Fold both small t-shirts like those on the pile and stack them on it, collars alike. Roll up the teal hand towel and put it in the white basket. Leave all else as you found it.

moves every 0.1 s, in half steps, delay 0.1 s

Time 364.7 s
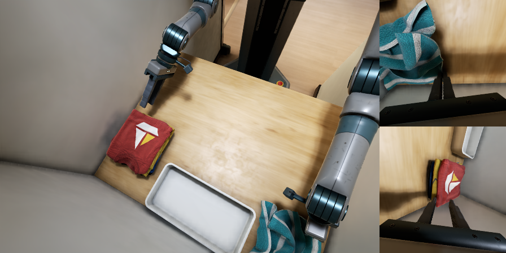C569 R435670335446563444470424443041e497659447 L580698229525593473545514588005e603623321

L515496568496494505500
L514496577497492508500
L513496584497490508500
L512498588497488508500
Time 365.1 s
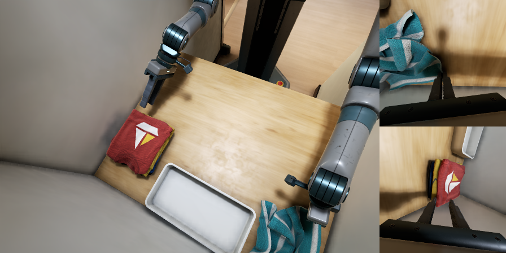C569 R435670335446563444470424443041e497659447 L582698237523593472543517589005e611632329

L508498590497486508500
L507498589497486508500
L505498585497486508500
L500498581497484508500
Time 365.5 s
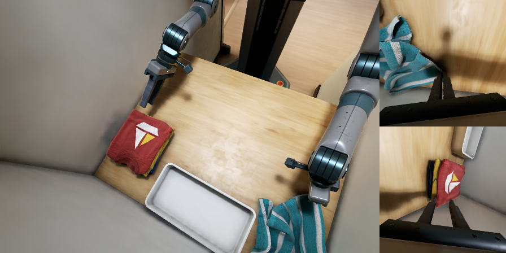C569 R435670335446563444470424443041e497659447 L583698250521593471536520591005e618641339

L491500579498482509500e502536560
L481500579500478513500
L469500585502474517500
L458498589504470521500
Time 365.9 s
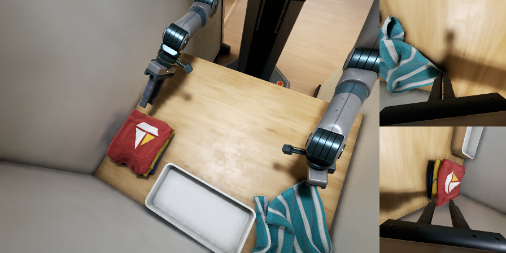C569 R435670335446563444470424443041e497659447 L582698264518594472525523594005e620647349

L449498595506466522500
L443498595506462525500
L439498594507462526500
L440500590510462526500
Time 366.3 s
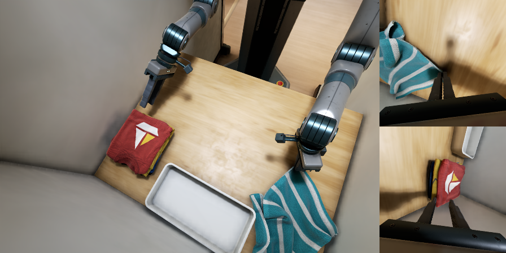C569 R435670335446563444470424443041e497659447 L574698277511597476505523597005e615652359

L444498581510464523500
L450498570510468520500
L460498555508474516500
L471498541506482512500
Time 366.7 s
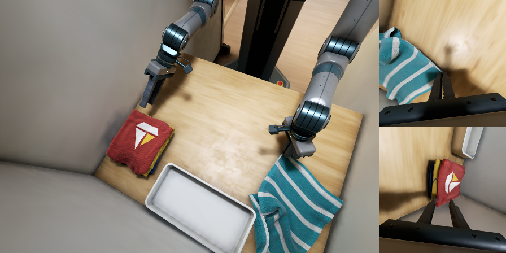C569 R435670335446563444470424443041e497659447 L565698289503598482484518597005e608655369

L483500525
hold
L498500506502498501500
hold
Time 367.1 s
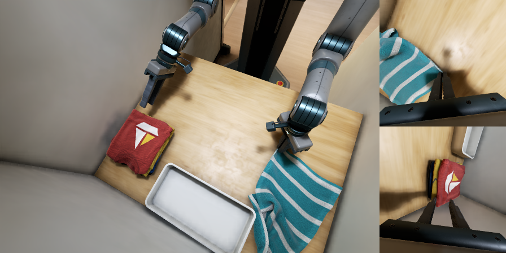C569 R435670335446563444470424443041e497659447 L562698293500599484478515596005e605656373

hold
hold
L500498503502492501500
L501498506502484504500e478500508
L499500507505472507500
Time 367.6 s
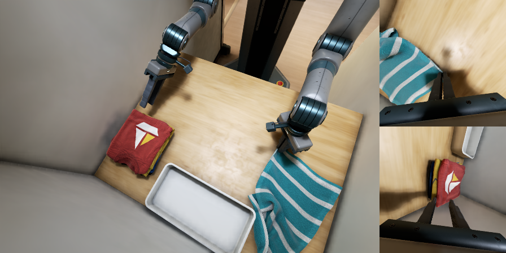C569 R435670335446563444470424443041e497659447 L562698293500599485477515596005e605656373

L500500510508462509500
L500502510510456510500
L501502511511452509500
L499502512511450509500
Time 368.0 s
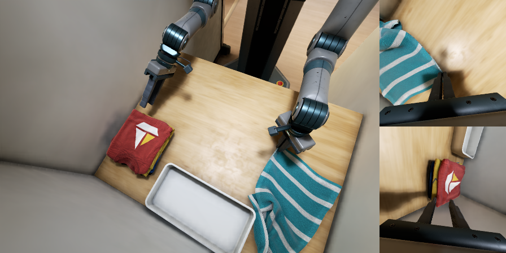C569 R435670335446563444470424443041e497660447 L562698294498599488461510591005e600655375

L499502512511450509500
L499500512511452506500e473494502
L499502512511456506500e488496496
L500500510509464505500e495496493
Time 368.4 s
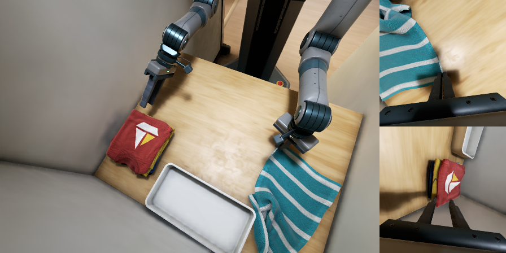C569 R435670335446563444470424443041e497660447 L562699296496600493438503578005e594655377

L498502509506472505504
hold
L498502506502492501509
L498500503
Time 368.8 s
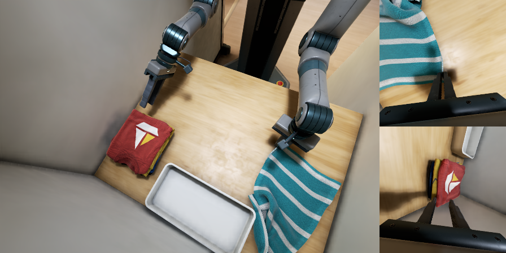C569 R435670335446563444470424443041e497659447 L561699297494600497426498567008e593654377

L498500503500500500504
L495498503500500500500e504500495
L493498505e511502493
L490498510e515502494
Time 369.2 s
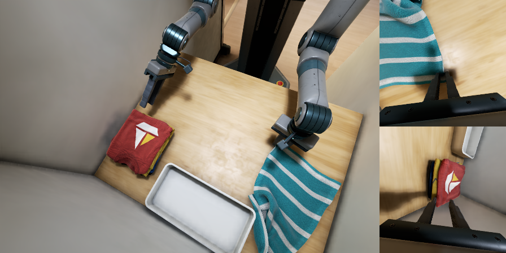C569 R435670335446563444470424443041e497659447 L561699297494600497425498566018e593654377

L486498515e512502497
L481500518e505502504
L478498521
L480498520
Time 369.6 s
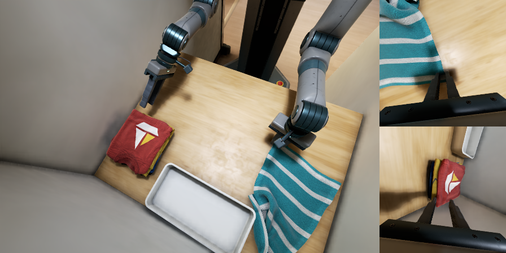C569 R435670335446563444470424443041e497659447 L559699299495600497425498566018e594655377

L482496516
L490490510499500502500
L496484505498500503500
L502474501496500505500
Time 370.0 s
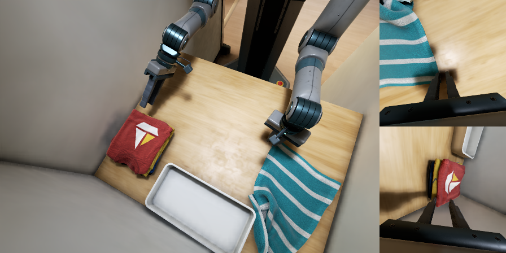C569 R435670335446563444470424443041e497659447 L556699301495600497425498566018e593655378

L504466501495500509500
L507460501494500511500
L511458499494500511503
L518456494493500512500
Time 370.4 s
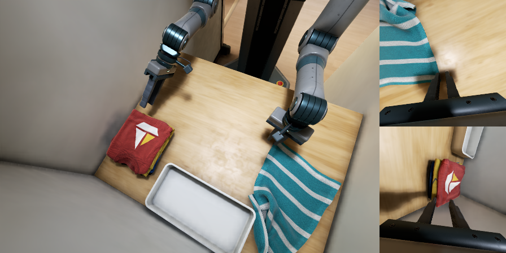C569 R435670335446563444470424443041e497659447 L556695301491599494425497566018e594655379

L527456488492500514505
L539454482490498515500
L551452477491498518506
L561450474492498519500
